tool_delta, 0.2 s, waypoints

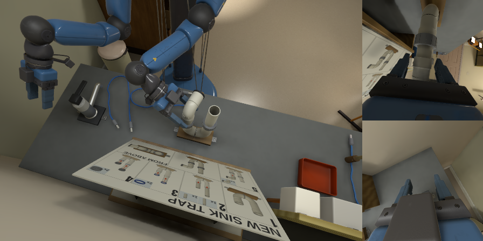R -472 541 290, -35 74 -57, -85 0 53, 59. L 29 587 250, 73 53 -43, 51 0 86, 65. Base. Camera 767, 0 93 37, 100 0 0

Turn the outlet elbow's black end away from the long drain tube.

R500500500 L500500486 B500500500
